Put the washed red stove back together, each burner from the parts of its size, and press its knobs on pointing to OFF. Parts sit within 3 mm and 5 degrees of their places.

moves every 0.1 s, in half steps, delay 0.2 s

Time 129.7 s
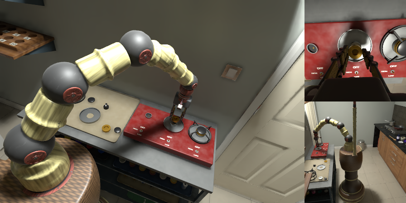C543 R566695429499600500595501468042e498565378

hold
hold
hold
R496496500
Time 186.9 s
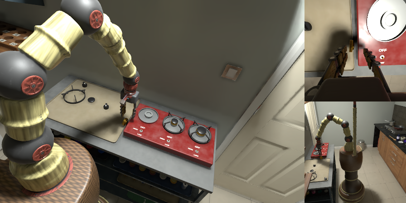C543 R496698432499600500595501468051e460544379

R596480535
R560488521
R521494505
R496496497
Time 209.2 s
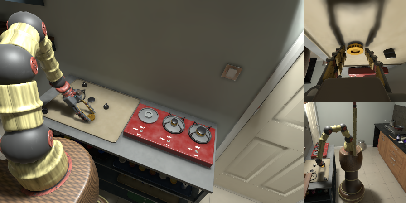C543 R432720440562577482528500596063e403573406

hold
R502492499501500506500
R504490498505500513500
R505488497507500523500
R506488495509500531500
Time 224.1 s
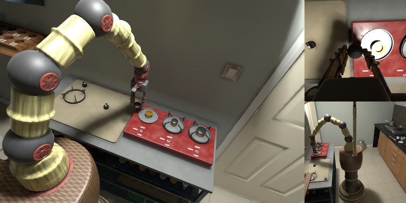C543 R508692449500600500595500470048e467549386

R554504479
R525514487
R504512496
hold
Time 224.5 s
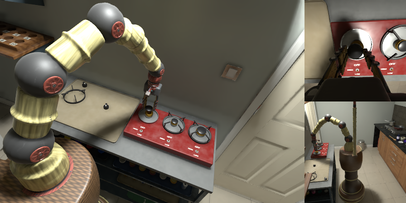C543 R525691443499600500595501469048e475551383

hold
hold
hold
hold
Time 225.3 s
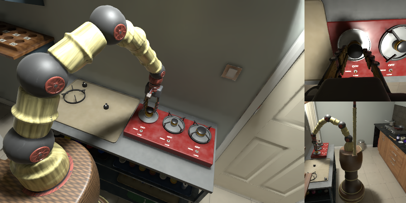C543 R526693443500600500595500469048e476552384

hold
R497508499
R497518499
R496522497
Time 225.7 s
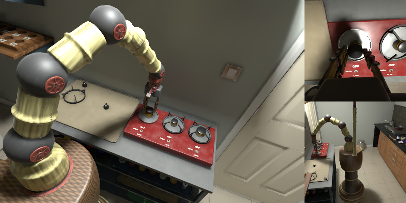C543 R526693443500600500595500469048e476552384

R499516498
R496510497
R496508497
hold
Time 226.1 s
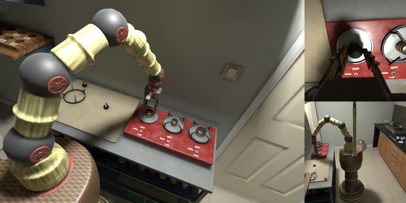C543 R526698443500600500595500469048e477554386

hold
R497498499500500500513
hold
hold
hold
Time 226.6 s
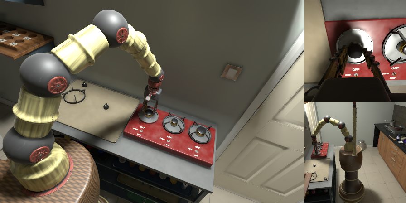C543 R526699443500600500595500469048e477555386

hold
R499498498
hold
hold
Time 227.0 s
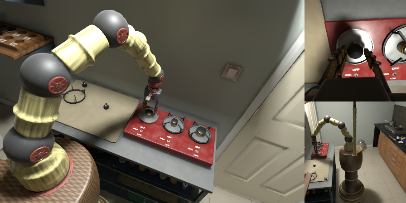C543 R526700443500600500595500469057e478555386

R497492499
R497476499
R493458499502500499465
R473438505502502499500
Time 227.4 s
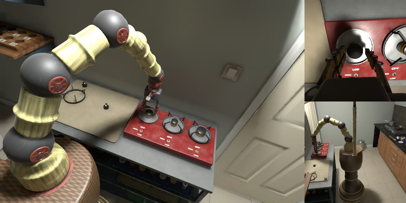C543 R526699443500600500595500469061e478555386

R446434509
R417450522500504500500
R396478525498508501500
R385500529499514503500
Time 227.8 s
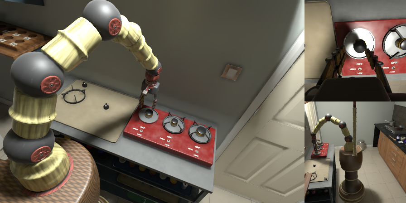C543 R519688444501600501595500468061e472548383

R385506529501518502500
R386506526501520502500
R386506526501520502500
R387506528501520502500
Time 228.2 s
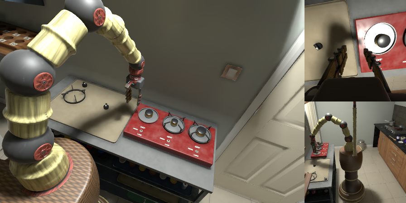C543 R497688450501600500591499458048e461545384

R386508526501522502500
R386508526501522502500
R387508528502522504500
R387508528502520504500
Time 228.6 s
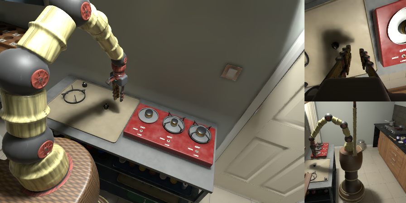C543 R473690456501600500583499445026e450544388

R386508526501520502500
R386506526501522502500
R388506527499522503500
R388508527500522504500
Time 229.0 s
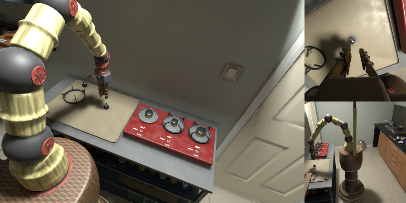C543 R450692462501600500574499433026e439544391

R388508527502522504500
R388506527501522502500
R388506527501520502500
R388508527501520502500
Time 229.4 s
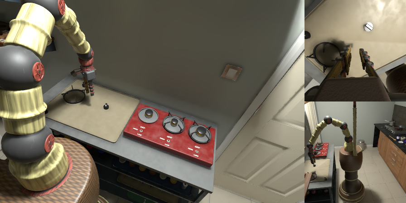C543 R427694468501600500563499422026e428547396

R390508526502520504500
R390508526502518504500
R392510525501514502500
R398514524501508502500
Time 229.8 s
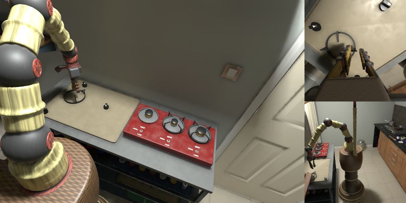C543 R404696474501600500551499414026e416551400

R411518523501506502500
R440520515
R468518507
R490510498
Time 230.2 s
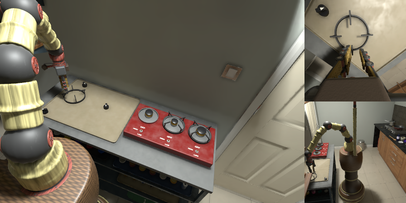C543 R385700478501600499546499411026e405557404

R499500498
hold
hold
hold
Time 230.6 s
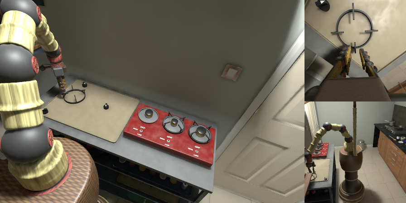C543 R381703479500600500545500411026e402560406

hold
R503498496
R504498496
hold
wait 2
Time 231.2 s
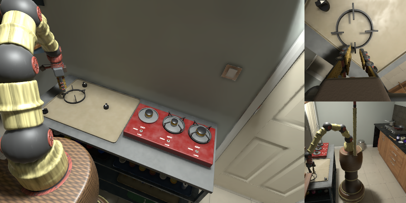C543 R381703479500600500545500411026e403560406

R502510499
R502524499
R502538499
R502540499
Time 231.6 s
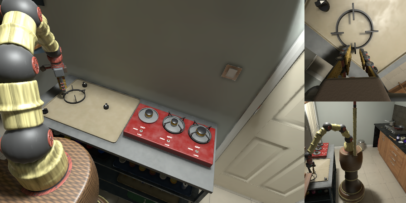C543 R381704480500600500545500411026e403561406

R501534497
R501520497501500502474
R501506497
R503502496
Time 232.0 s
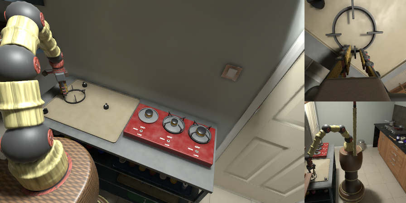C543 R381713480500600500545499411026e402566410

hold
hold
hold
hold
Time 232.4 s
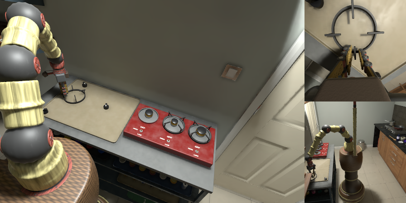C543 R381714480500600500545500411016e402567410

hold
R501496497
hold
hold
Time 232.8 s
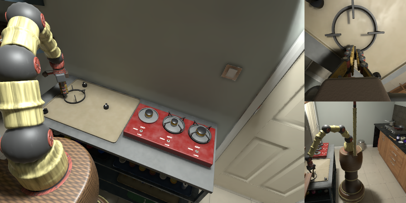C543 R381714480500600500545500411004e402567410

R503480496
R510462493
R537450488502500499500
R568450475
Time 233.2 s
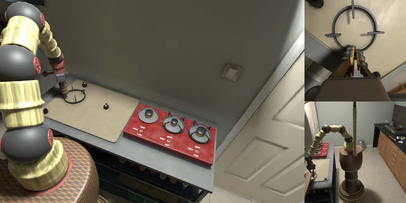C543 R381712480499600500545500411004e402567410

R591456467
R602460467
R605466465
R605468465
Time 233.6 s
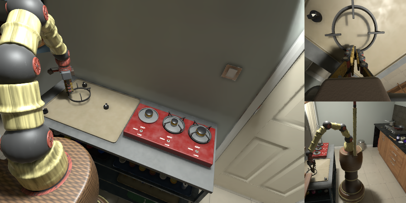C543 R395704475499600501545501411004e409558405

R605470465
R605470465
R606470462
R606470462
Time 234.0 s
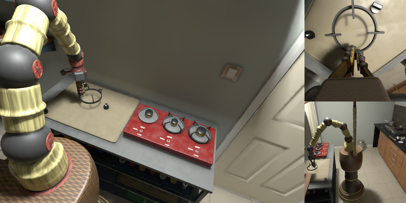C543 R417698468499600500545501411004e420550399

R605470465
R605470465
R605470465
R608470466
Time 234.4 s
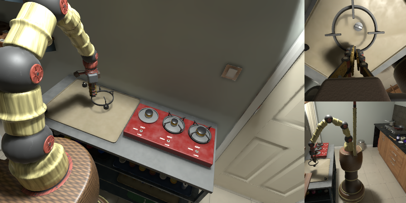C543 R438693461498600500545501411004e431545392

R607470464
R607470464500502496500
R605470465
R605470465
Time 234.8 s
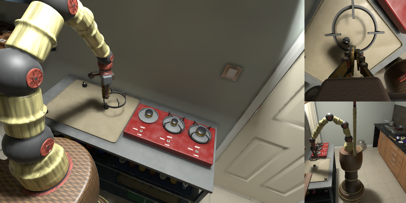C543 R459688454498600500545501411004e441541386

R607470464
R609472463
R610476465
R608482466
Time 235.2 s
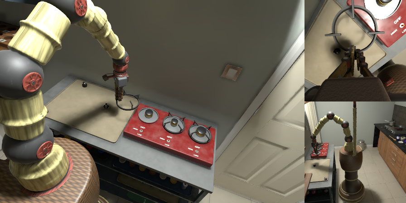C543 R481683447499600500545501411004e449539380

R608492466
R604506466
R587528472
R561546478
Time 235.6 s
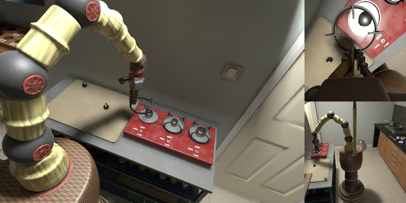C543 R503681440499600500545501411004e459539377

R532546488
R509536495
R498516501
hold
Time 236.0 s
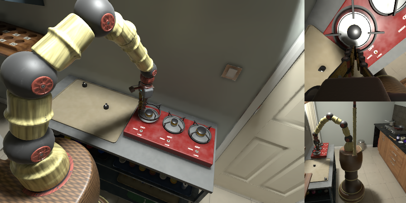C543 R514690437499600500545501410004e468545378

hold
R499496498
hold
hold
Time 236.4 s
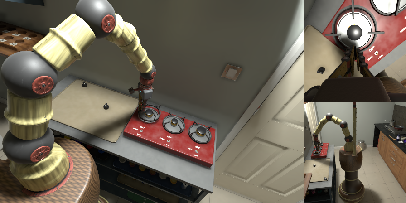C543 R514692437500600500545500411004e469546380

R495496498
hold
hold
R497494499
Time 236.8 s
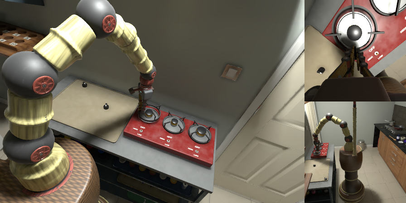C543 R514692437499600500545500411004e469546380

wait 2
R497508499
R497518499
R497522499
R498514501501500497500
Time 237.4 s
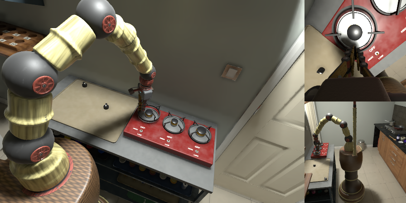C543 R513693437499600500545500411004e469546380

R497510499
R496508497
R496508497
R497508499
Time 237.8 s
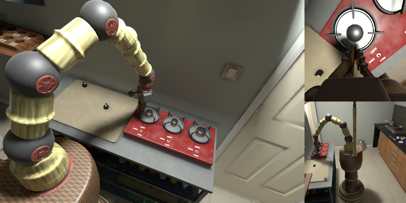C543 R513698437500600500545500411004e470549382

hold
hold
R499498498
hold
hold
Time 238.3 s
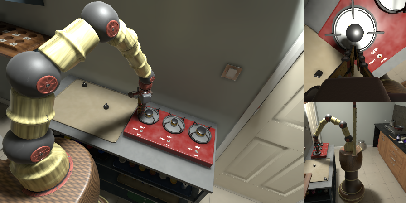C543 R513699437500600500545500411004e471550383

hold
R500500496500500500514
hold
hold
hold
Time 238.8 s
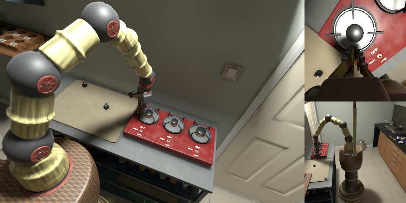C543 R513699437499600500545501411004e471550383

hold
R499498498501500497500
hold
hold
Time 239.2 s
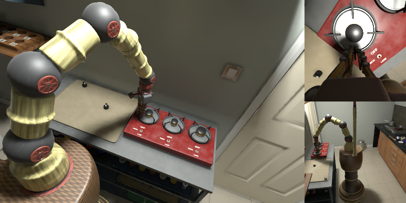C543 R513700437499600500545500411016e471550383

R496494497
R496480497
R494462501500502500512
R472448512500506500500
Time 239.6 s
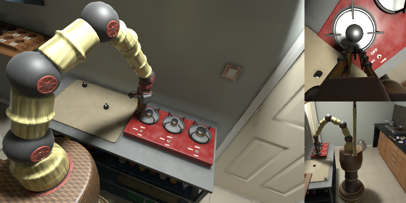C543 R513699437500600500545500411020e471550383

R447446524500512500500
R429466532500532500500
R424488536500554500500
R428506534499568503500
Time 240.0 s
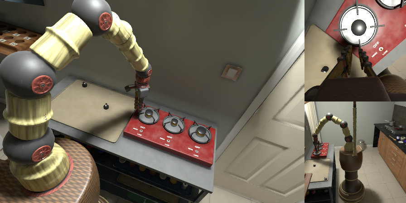C543 R507690440500600500539500408020e466545380

R434508533501570502500
R438512529501570502500
R439512526501570502500
R439514526501572502500
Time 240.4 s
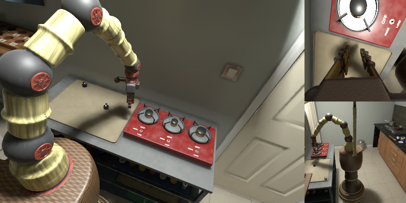C543 R493691447501600500493500400032e459544384

R438516529503572501500
R438516529503572501500
R440516528501570502500
R442516527501570502500
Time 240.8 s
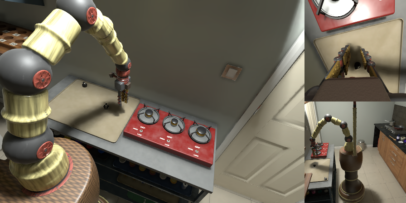C543 R480695453501600500446500416032e453546389

R442518527501570502500
R440518528503572501500
R438520529503570501500
R436526528501558502500
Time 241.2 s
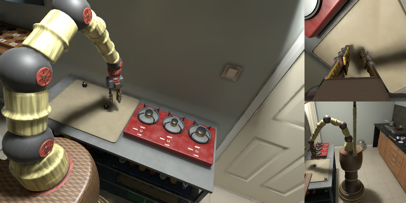C543 R468699459500600499412500452032e448549394

R436530528501544502500
R453530522501526502500
R472524512
R492514502
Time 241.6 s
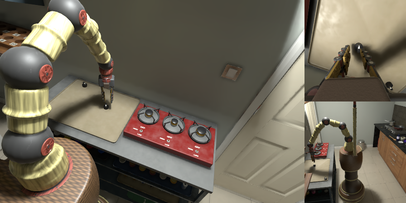C543 R455705466501600500401500488032e442553400

hold
hold
hold
hold
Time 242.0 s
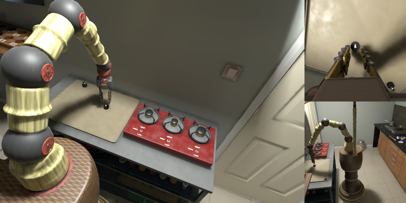C543 R453708467500600500401500490032e441556402

R499496498500502500500
R499504498
R501518497500504500500
R501534497
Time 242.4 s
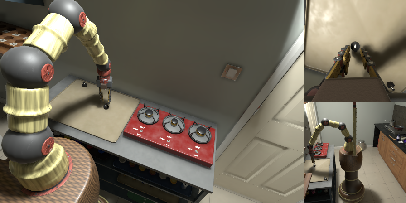C543 R453708467500600500401500490032e441556402

R501542497
R501540497502502499500
R501528497
R501514497503500501468
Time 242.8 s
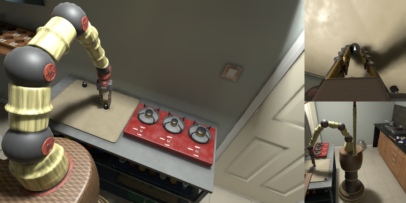C543 R453716467500600499400500492032e441560405

R501506497501500502500
hold
hold
hold
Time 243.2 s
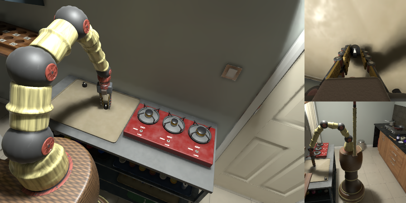C543 R453719467500600500400500493032e442563407

hold
hold
hold
hold
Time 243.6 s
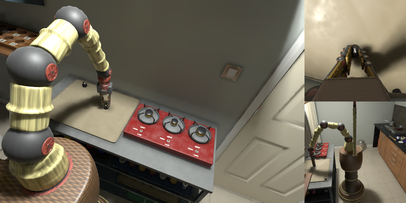C543 R453719467500600500400500493017e442563407

hold
hold
hold
R503496496
